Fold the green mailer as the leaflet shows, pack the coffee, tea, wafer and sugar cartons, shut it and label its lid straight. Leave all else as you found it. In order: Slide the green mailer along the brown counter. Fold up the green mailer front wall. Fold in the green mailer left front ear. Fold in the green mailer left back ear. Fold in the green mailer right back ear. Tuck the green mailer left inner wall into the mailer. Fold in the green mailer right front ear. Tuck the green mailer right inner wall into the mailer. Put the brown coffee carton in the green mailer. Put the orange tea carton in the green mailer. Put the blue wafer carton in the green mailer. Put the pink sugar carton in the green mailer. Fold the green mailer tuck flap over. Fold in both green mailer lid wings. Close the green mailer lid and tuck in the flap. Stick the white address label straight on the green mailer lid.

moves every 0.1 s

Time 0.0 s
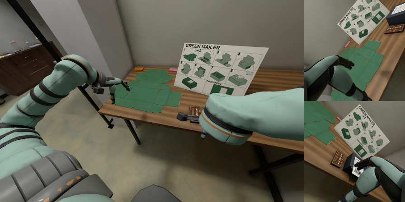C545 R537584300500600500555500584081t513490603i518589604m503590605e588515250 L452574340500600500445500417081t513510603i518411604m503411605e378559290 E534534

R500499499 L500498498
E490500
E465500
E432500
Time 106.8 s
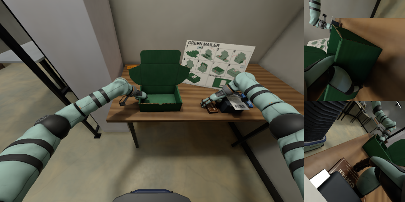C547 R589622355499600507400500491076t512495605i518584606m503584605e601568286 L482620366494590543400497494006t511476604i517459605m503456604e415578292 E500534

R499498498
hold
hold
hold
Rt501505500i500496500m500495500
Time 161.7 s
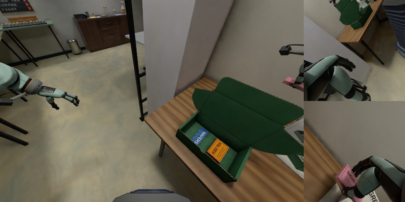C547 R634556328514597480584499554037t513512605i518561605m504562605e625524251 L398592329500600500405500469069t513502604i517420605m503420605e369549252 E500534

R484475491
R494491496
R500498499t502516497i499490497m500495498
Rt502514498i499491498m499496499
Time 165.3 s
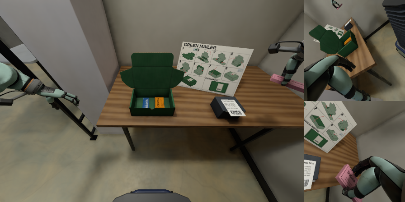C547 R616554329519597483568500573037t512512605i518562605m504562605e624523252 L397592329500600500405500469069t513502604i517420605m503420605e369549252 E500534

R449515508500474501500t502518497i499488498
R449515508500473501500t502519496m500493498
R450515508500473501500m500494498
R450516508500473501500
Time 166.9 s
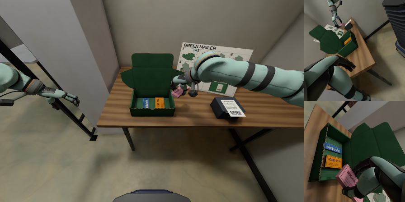C547 R528584346517597518425501566037t513512604i517561606m504562605e603543287 L398593329500600500405500469069t513502604i517420605m503420605e369549252 E500534

R451516508500473501500e468518523
R451515508501474501500
R451515509501474501500
R451515509501473501500
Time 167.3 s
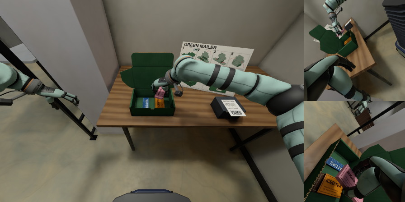C547 R506591350509597522405501532037t513512604i517561606m504562605e588550296 L398592329500600500405500469069t513502604i517420605m503420605e369548251 E500534

R452515508501473501500
R455513507501476501500
R472508504501485500500
Rt502519497
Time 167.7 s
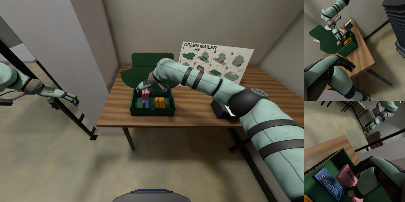C547 R489597353501597524400501500037t513512604i517561606m504562605e570557301 L398592328500600500405500469069t513502604i517420605m503420605e369548251 E500534

hold
Rt502513498i500491498m500496499
R501499499500500501500
R500499499
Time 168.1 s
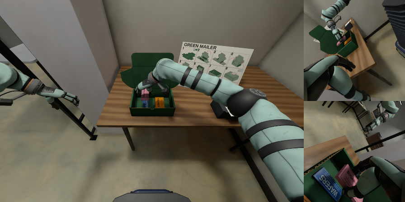C547 R488597353500597524400500499037t514512605i518561606m504562605e570557301 L398592329500600500405500469069t513502604i517420605m503420605e369548251 E500534

R500503499
R500512498
R501520497
R501526498
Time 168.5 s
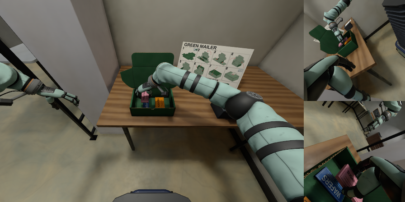C547 R488603353500597524400500499038t514512604i518561605m504562605e570561301 L398592329500600500405500469069t513502604i517420605m503420605e369548251 E500534

R501528499
R501528499
R501524498
R501517499
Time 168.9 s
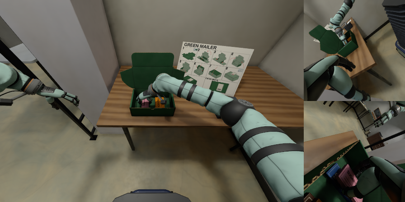C547 R488615353500597524400500499038t514512604i518561605m504562605e568568299 L398592328500600500405500469069t513502604i517420605m503420605e369548251 E500534

R501509499
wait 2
Rt500514498
hold
Rt500507499i500496499m500498499
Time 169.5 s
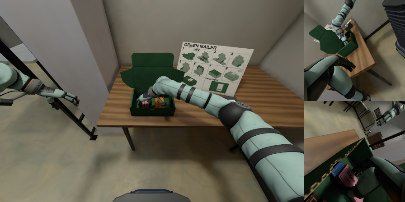C547 R488618353500597524400500499039t513511604i518562605m504562605e568570299 L398592329500600500405500469069t513502604i517420605m503420605e369549251 E500534

Rt501500500i500499500m500499500
Rt500499500i500501500m500501500
Rt500498500i500502500m500502500
Rt500498500i500502500m500503500
Rt500498500i500503500m500503500
Rt500493500i500510500m500509500
Rt500496500
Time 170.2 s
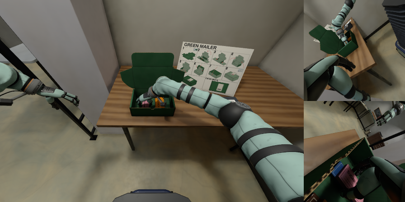C547 R488618353500597524400500499050t513506605i518569606m504569605e568570299 L398592329500600500405500469069t513502604i517420605m503420605e369548251 E500534

hold
Rt499500500m500503500
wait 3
R501497499
hold
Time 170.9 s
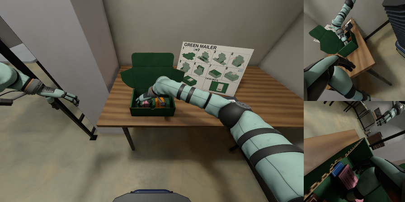C547 R488618353500597524400500499056t513505604i518573605m504573605e568569299 L398592329500600500405500469069t513502604i517420605m503420605e369548251 E500534

hold
R501489498
R501474498
R501463499
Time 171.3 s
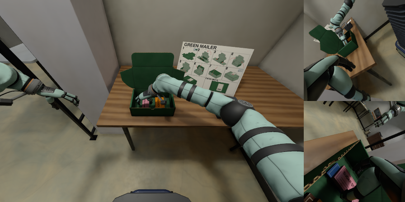C547 R488613353500597524400500499056t513505604i518573605m504573605e569567299 L398592328500600500405500469069t513502604i517420605m503420605e369548251 E500534

R501460499
R502460499500503501500e503476504
R504460500500509504500
R504469500499509505500
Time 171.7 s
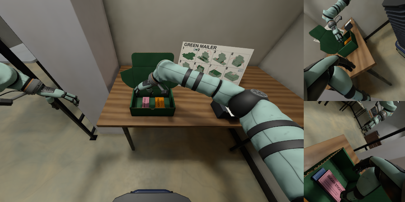C547 R489596353499597525400497505056t513505604i518573605m504573605e572557301 L398592328500600500405500469069t513502604i517420605m503420605e369548251 E500534

R502484499
hold
hold
R501499499
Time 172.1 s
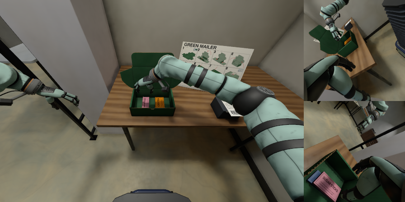C547 R489592353497597524401495509056t513505604i518573605m504573605e573555301 L398592328500600500405500469069t513502604i517420605m503420605e369548251 E500534

hold
hold
R503498498
R504499498
hold
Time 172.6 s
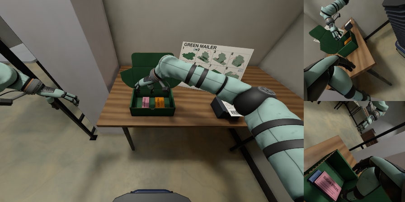C547 R490592353497597524401495509056t513505604i518573605m504573605e574555301 L398592328500600500405500469069t513502604i517420605m503420605e369548251 E500534

hold
hold
R504481500500510505500t500505500i500495500m500495500 L523500507503501501500t500494500i500505500m500505500
R507464502500520509500i500490500 L546501515506503501500t500488500i500511500m500511500
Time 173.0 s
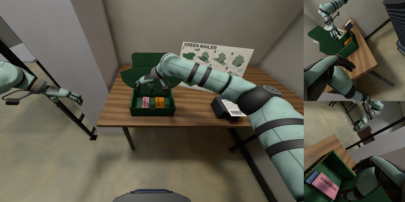C547 R491587354495597524402490519052t513507605i518571605m504571605e576554300 L405593331499600503404500470065t513499604i517423605m503422605e370549252 E500534

R509458502499523511500t500505500i500496500m500495500 L554501518507503501500t500487500i500512500m500512500
R508459502499523512500t500505500i500495500m500495500 L553502518508503501500t500488500i501511500m500512500
R508459502499523512500t500504500i500497500m500495500 L553502518508503501500t500497500i500501500m500501500
R507458502499523512500t500504500 L553502518507503501500t500491499i500505499m500503499
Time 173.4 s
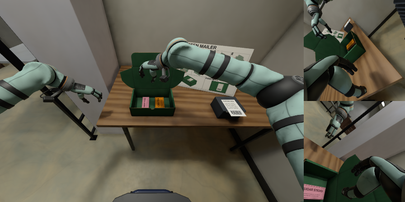C547 R493569355487596526418475552041t513512605i518565606m504565605e582544298 L427595340498599513403501475043t513488604i518433605m503432605e374556263 E500534

R507459502499523511500t500503500i500497500m500499500 L553501519508503501500t500498500i500503500m500503500
R508459502499523511500t501516497i500489498m500495499 L553501519508504501500t500498500m500503500
R508458501499524512500t500502500i500498500m500499500 L553502518508503501500t501492499i500507499m500505499
R508459501499524512500i500502500 L551503517508503501500t500499500i500501500m500501500
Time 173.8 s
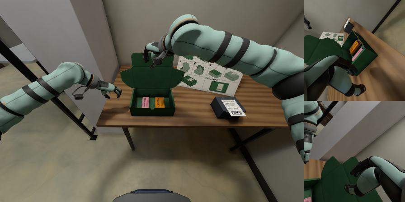C547 R496551357481593530447464577028t513520604i518559605m504562605e584535297 L450596349497597524402502480032t513482604i518439605m503437605e385562276 E500534

R511462503499525512500m500502501 L546504516507503501500t500501500i500499500
R514468505500525512500 L541505515506502501500
R517482508500523511500 L537507513506502501500
R519495511499520510500 L532507511506502501500
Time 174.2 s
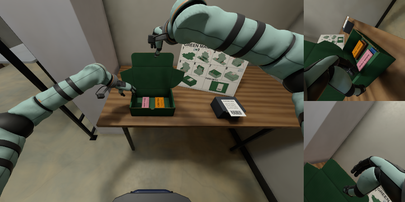C547 R502541360476590537484459590035t513516604i518563605m504564605e584528295 L467599356496595532401501484036t513484604i518437605m503436605e397566285 E500534

R515504517496515507500 L520504506
R509508524493511505500 L507500501
R499507530490506502500
R492504530489502500500
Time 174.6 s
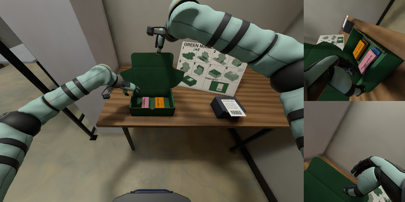C547 R504544372476593528499471596036t513516604i518563605m504564605e578529297 L470600357496594534401501485036t513485604i518436605m503436605e400567287 E500534

R493501518493500500500
R498499505498500500500
hold
hold
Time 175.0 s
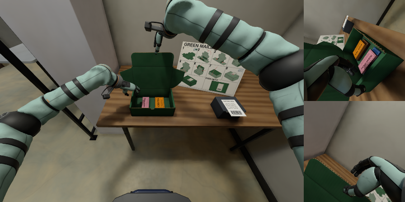C547 R503545375476594524499475597036t513516604i518563605m504564605e573529299 L470600357496594534401501485036t513485604i518436605m503436605e400567287 E500534

hold
hold
R499499499
R499499499
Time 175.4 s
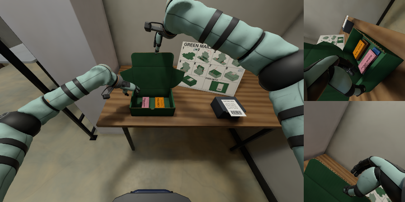C547 R503545375476594524499475597036t513516604i518563605m504564605e573529299 L470600357496594534401501485036t513485604i518436605m503436605e400568287 E500534

R499498498
R500498498
hold
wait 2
Le508514500
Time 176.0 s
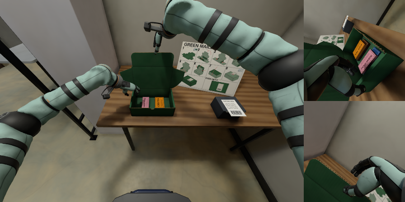C547 R503545375476594524499475597036t513516604i518563605m504564605e572529299 L470600357496594534401501485036t513485604i518436605m503436605e400568287 E500534

L501498499e513525499
Le515527499
Le515523499
hold
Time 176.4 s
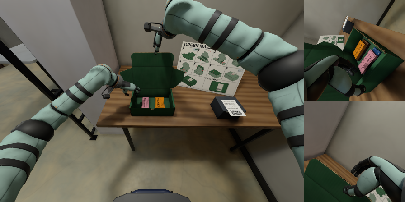C547 R503545375476594524499475597036t513516604i518563605m504564605e572529299 L470600357496594534401502485036t513485604i518436605m503436605e405578286 E500534

hold
L500499499
hold
hold
hold
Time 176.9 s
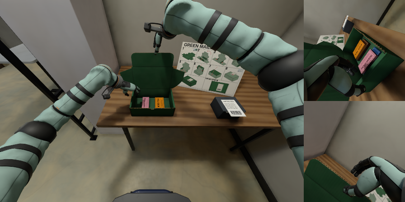C547 R503545375476594524499475597036t513516604i518563605m504564605e572530299 L470601357496594534401501485036t513485604i518436605m503436605e405579286 E500534

Re495510504
Re493520506
Re492523506
Re493519504
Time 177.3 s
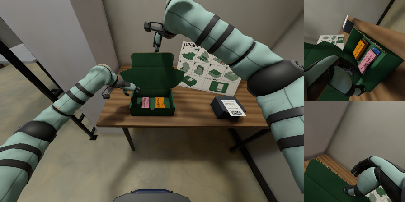C547 R503545375476594524499475597036t513516604i518563605m504564605e571536300 L470600357496594534401501485036t513485604i518436605m503436605e405579286 E500534

hold
hold
R500506498t500502500i500498500m500498500 L500508499502501501500t500499500i500501500m500502500
R500514498t500506500i500495500m500495500 L500518499503501502500t500495500i500505500m500505500
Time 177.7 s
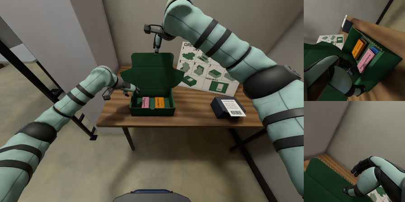C547 R503547375476594524499475597034t513516605i518562605m504563605e570538301 L470603358496593535401501486035t513484604i518437605m503437605e405580286 E500534

R500517499499500500500m500495500 L500522500503501502500
R501516499t500505500i500495500m500494500 L501522500503501502500i500505500m500505500
R500517499t500504500i500495500m500494500 L501522500503501502500t500497500i500505500m500505500
R500516498t500504500i500495500m500494500 L500522500504501502500t500497500i500505500m500505500
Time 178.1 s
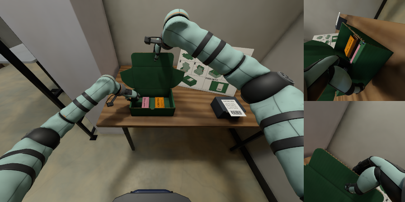C547 R502555375476594524499475597021t513522605i518556605m504556606e572543301 L470614358493592540401498487024t513480604i518443605m503443605e406585283 E500534

R500517498499500500500t500504500i500495500m500494500 L500522500504501502500t500497500i500505500m500505500
R500515499t500504500i500495500m500494500 L500521499503501502500t500496500i500505500m500505500
R501509499t500504500i500495500m500494500 L500513499t500496500i500505500m500505500
Rt500505500i500495500m500494500 L500506499t500496500i500505500m500505500
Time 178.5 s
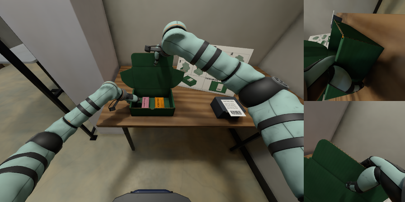C547 R502561375476594523499476597010t513527605i518550605m504549606e572547301 L470620359492590542401497488014t513476604i518449605m503449605e407589282 E500534

Rt500505500i500494500m500494500 L500507499t500496500i500505500m500505500
R500499500501500500500t500505500i500494500m500494500 L499508500t500501500i500505500m500506500
R500500498507500500500t500505500i500494500 L499508500i500505500m500500499
R500501496514500500500t500505500i500495500 Li500506500m500499499
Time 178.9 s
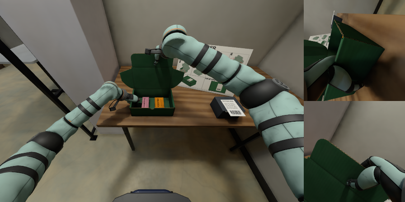C547 R503561375476592530499469595001t513531605i518545606m504543606e574548302 L470620359493590542401498488010t513475604i517453606m503452606e408589283 E500534

R499501495517500500500t500506498i500495498m500497498 Lt500494499i500504499m500504499
R499502495518500500500t501518492i499489494m500494496 Lt501482495i499511495m501508498
R499503496519500500500t503528485i498483490m501491494 Lt503472488i499517490m501511495
R499503497519500500500t504530483i498482490m501491494 Lt504471486i499518488m501511494
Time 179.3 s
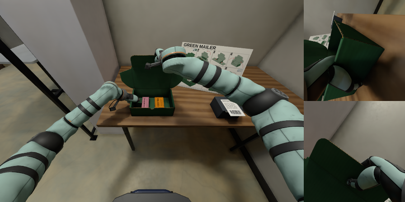C547 R502561374476581554499445583000t513532604i518543605m505542605e579555300 L470621359493591542401498488004t513472604i517456605m504454605e408590283 E500534

R500503499519500500500t503529484i498483491m500491495 Lt504471486i499519489m500512494
R499503500519500500500 Li499519490
R499504502519500500500t503528485
R500504503519500500500e502518495
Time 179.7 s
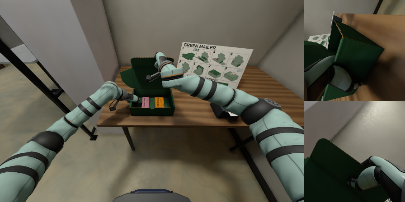C547 R502562374475564573499424565000t513533604i517543605m501542605e581564298 L470621359493591541401497488004t512471604i517456605m501454605e408589283 E500534

R500505504519500500500e501517496
R500505506519500500500e498518496
R500506507519500500500e496519496
R500506506519500500500e494518496
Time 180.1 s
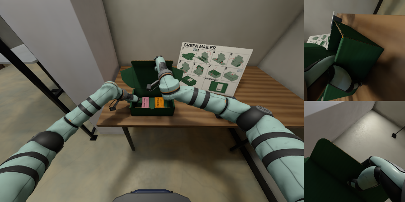C547 R502564377475542587499410543000t513533604i517543605m501542605e581571296 L470621359493591541401497489004t512471604i517456605m501454605e408589283 E500534

R500507506519500500500e493518496
R501507506519500501500e490517497
R501508507519501500500e488515498
R500508507518501500500
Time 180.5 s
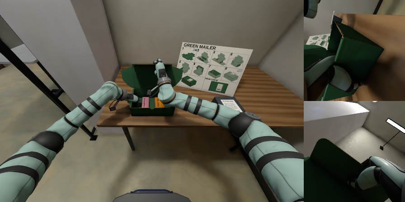C547 R502566379475516595500401517000t513533604i517543605m501542605e578577295 L470621359493591541401497489004t512471604i517456605m501454605e408589283 E500534

R500505505511500500500
hold
hold
R501499497499500500500t501521490i499486493m503492495
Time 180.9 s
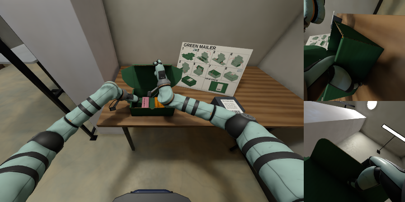C547 R502566380475511596499401511000t513533604i517543605m501542605e575579295 L470621359493591541401497489004t512471604i517456605m501454605e408589283 E500534

R501498494496500500500t500508497i500495498m501497498
R501497493495501500500t500499500i500501500m499500500
R500497492495501500500t500498500i500501500m498501500
R500497492493500500500t500498500i499501500m499501500
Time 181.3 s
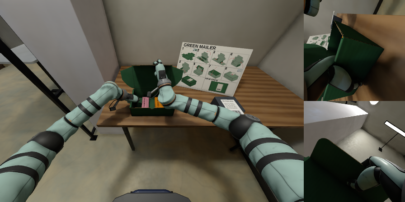C547 R502565376475519595499402519001t513531604i518546605m501544606e578579294 L470621359493591541401497489004t512471604i517456605m501454605e408589283 E500534

R500497493492500500500t500498500i500502500m500502500
R500497493490500500500t500494500i500505499m499507499
R500496492488500500500t500489500i500513499m500514499
R500495492487500500500t500484501i500520499m501517500e505492502
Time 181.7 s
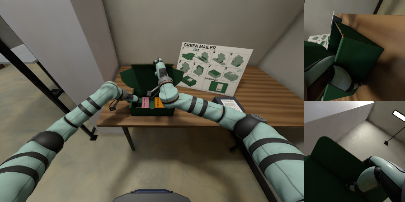C547 R502565372475534591500406535017t513524604i517554605m501553605e581578294 L470621359493591541401497489004t512471604i517456605m501454605e408589283 E500534

R500495492487500500500t500483500i500525498m501517500e504490503
R499494492485500500500t500489500i500517499m502512500e503489503
R499491491483500500500i500505501e501487504
R500490490482500500500i500497501e500486505
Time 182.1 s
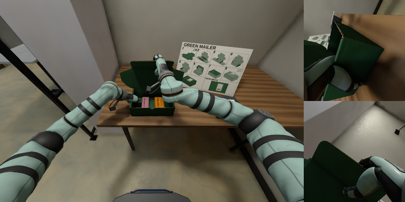C547 R503562368475554580500417556047t513511604i517572604m503568605e583573295 L470621359493591541401497489004t512471604i517456605m501454605e408589283 E500534

R500490490482500500500i500495501e498485506
R499490491481500500500e496484506
R499490491482500499500i500498501e495484506
R499494494488500499500
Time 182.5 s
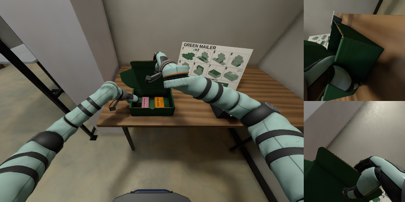C547 R503559363475573564499434575045t513511604i517568605m503568605e582566297 L470621359493591541401497489004t512471604i517456605m501454605e408589283 E500534

hold
hold
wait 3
R499500501
hold
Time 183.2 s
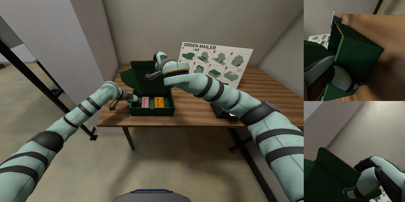C547 R502559363475574562499436576045t513511604i517567606m503568605e581566297 L470621359493591541401497489004t512471604i517456605m501454605e408589283 E500534

hold
hold
R499504492
R498509484502499500500
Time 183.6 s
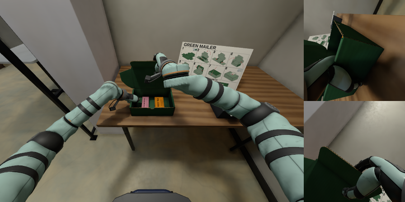C547 R502560361475574563499435576045t513511604i517568606m503568605e582566297 L470621359493591541401497489004t512471604i517456605m501454605e408589283 E500534

R499511481505499500500
R500511480508500500500
R500512481510500500500m501499500e506517492
R499514482511500500500e506516491
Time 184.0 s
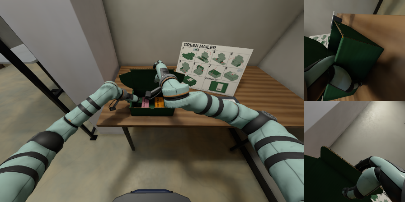C547 R502565352475565572499426567046t513511604i518568606m503569605e584574294 L470621359493591541401497489004t512471604i517456605m501454605e408589283 E500534

R499516482512500500500i500499499
R499517483513500500500m500498500
R499518484513500500500m500498501
R499518485512500500500
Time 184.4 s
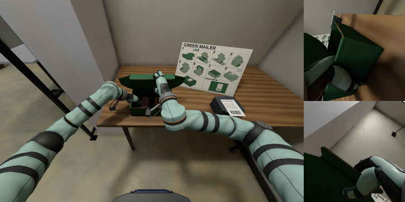C547 R502572345475550583499414551046t513511604i518568605m504569605e587583289 L470621359493591541401497489004t512471604i517456605m501454605e408589283 E500534

R499518490509500500500i500498500m500497500
R499517497e502507495
R499513508499500500500m500496500e501498501
R499509518495500500500m500496500
